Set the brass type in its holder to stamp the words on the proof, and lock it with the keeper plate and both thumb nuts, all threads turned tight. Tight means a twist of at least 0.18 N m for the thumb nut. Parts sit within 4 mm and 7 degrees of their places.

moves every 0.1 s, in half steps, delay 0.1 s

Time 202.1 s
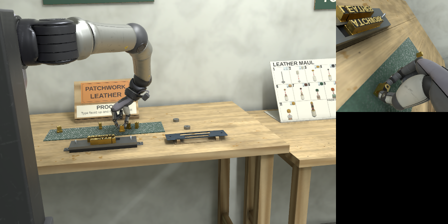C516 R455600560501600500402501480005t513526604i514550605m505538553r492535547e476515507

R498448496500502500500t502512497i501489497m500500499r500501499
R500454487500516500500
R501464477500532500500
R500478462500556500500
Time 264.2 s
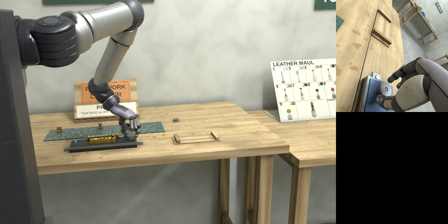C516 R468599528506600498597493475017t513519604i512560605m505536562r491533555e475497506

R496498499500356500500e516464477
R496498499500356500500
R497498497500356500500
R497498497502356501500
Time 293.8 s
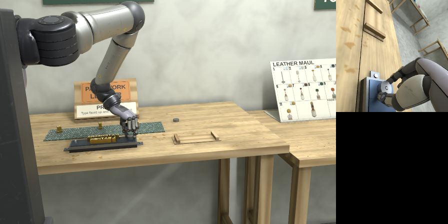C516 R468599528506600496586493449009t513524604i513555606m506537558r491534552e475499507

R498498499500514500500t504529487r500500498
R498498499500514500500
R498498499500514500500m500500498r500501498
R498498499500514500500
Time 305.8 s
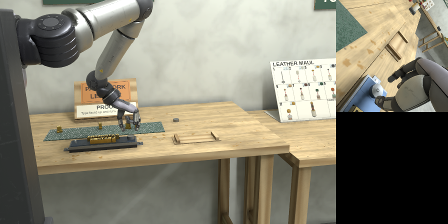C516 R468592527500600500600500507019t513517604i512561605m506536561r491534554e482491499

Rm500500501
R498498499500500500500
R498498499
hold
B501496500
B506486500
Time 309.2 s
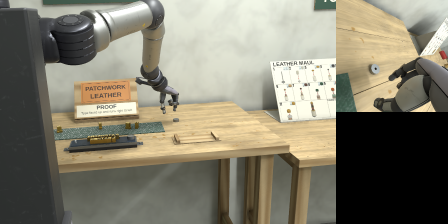C516 R504592581500600499577501564025t512513604i512565605m506536562r491534556e489498508

R526516550503480500500
R512518523
R504514508
hold
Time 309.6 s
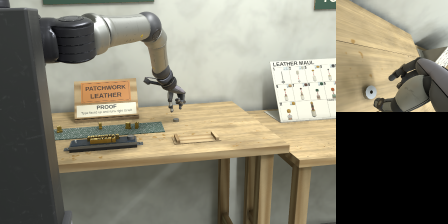C516 R510594591500600500567500574025t512513604i512565605m506536562r491534556e487508512

hold
hold
R497498497
hold
hold
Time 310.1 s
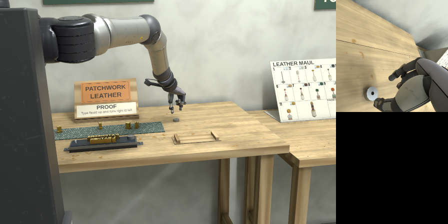C516 R510595592500600500567500574025t512513604i512565605m506536562r491534556e486509512

hold
R498508496
R497520495
R497530495
R495536496
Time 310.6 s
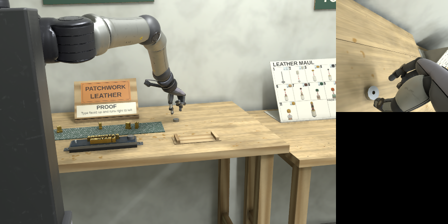C516 R510596592500600500567500574025t512513604i512565605m506536562r491534556e486509512

R497534497
R497532497
R500526497
R498518499
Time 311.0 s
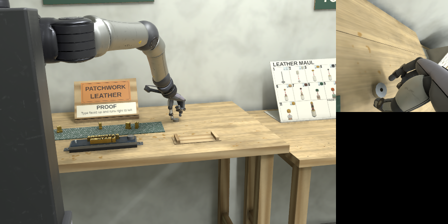C516 R509602591500600500567500574025t512513604i512565605m506536562r491534556e484514513

R498510499
hold
hold
hold
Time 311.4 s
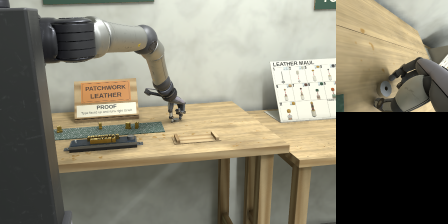C516 R510605591500600500567500574025t512513604i512565605m506536562r491534556e484516514

Rt500505500i500496500
Rt500506500i500495500
Ri500495500
Rt500504500i500495500
Rt500504500i500495500
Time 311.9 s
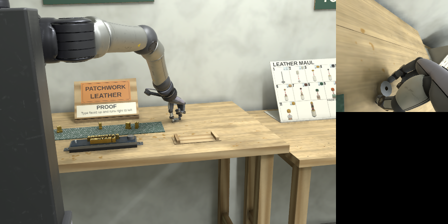C516 R510605591500600500567500574017t513519604i512560605m506536562r491534556e483516514

Rt500504500i500495500
Rt500504500i500495500
Rt500501500i500498500
Rt500506498i501493498m500500499r500500499
Rt501511497i502488496m500500498r500500497
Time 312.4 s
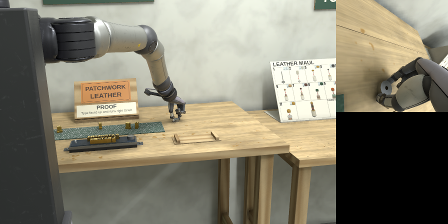C516 R510605591500600500567500574013t513521605i512556606m506536562r491534556e483516514

Rt501514496i502486496m500500497
Rt501514496
Rt501515496i502487496m500500497r500500498
Rr500500498
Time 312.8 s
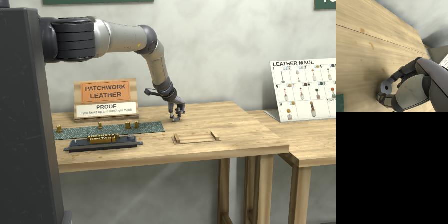C516 R510605591500600500567500574011t513522604i513555605m506536559r491534553e483516514

Rm500500497r500500498
Rr500500498
hold
R500488497m500500498r500501498
R500474497
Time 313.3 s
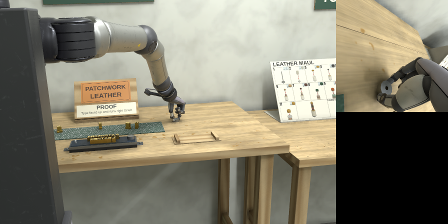C516 R510605591500600500567500574011t512522604i513555605m506536556r491534550e483516514

R500458497
R497450497m500501499r500501498
R497446497
R497446497
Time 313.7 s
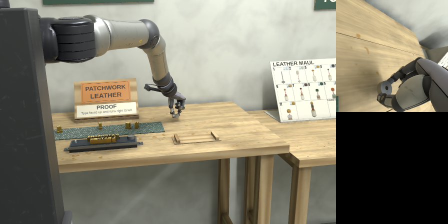C516 R510599591500600500567500574011t512522604i513555605m506537554r491535548e485512513

R489450491
R474460478500496500500
R449472458500490500500
R423482437500482500500
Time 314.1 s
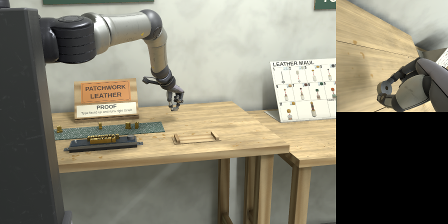C516 R508592590500600500566500575011t512522604i513555605m506537554r491536547e488505511

R401490422500478500500
R390496413500476500500e529456464
R387498410500476500500
R386498412500474500500
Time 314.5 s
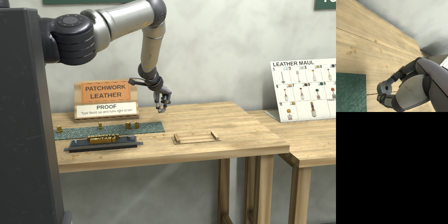C516 R493591578500600500557500582011t512522604i513555605m506537554r491536547e491495506

R386498412500474500500
R386498412499474502500
R386498412499474502500e511496486
R388498413499474502500e505500494
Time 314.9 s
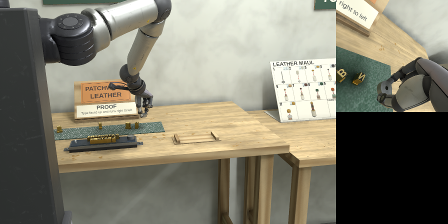C516 R475591564500600500545500589011t512522604i513555605m506537554r491536547e495492502

R388498413500474500500e499502502
R389498412500476500500e490502512
R389498412500476500500e479504522
R388498413499474502500e470506530
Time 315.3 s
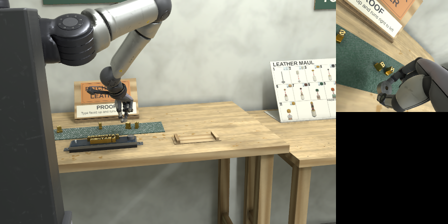C516 R457591550500600500532500595011t512522604i513555605m506537554r491536547e495492501

R388498413499474502500e458506538
R388500413499474502500e450510545
R389500412500476500500e437516552
R389500412500476500500e426520556
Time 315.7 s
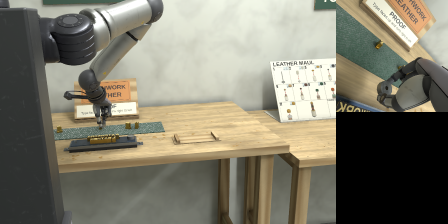C516 R439591536500600500518500598011t512522604i513555605m506537554r491536547e489493507

R397500418500476500500e423522553
R414500432500480500500
R438500452499486502500t502514496m500501499r500501500
R464500471
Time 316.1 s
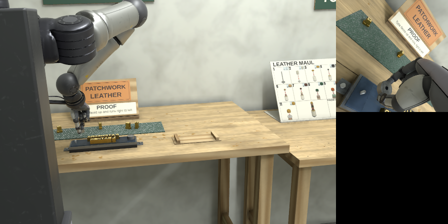C516 R424591524500600500506500600011t512522604i513555605m506537553r491536547e477496516

hold
R494498495500498500500
hold
hold
hold
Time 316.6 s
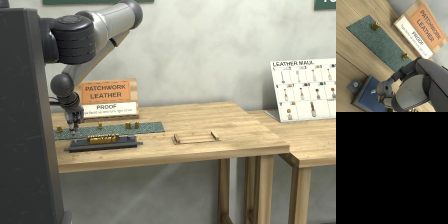C516 R421591521500600500504500600012t513522604i513555605m506538553r491536547e473497518

hold
R500500500
R499500502
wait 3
R498510499502500501500
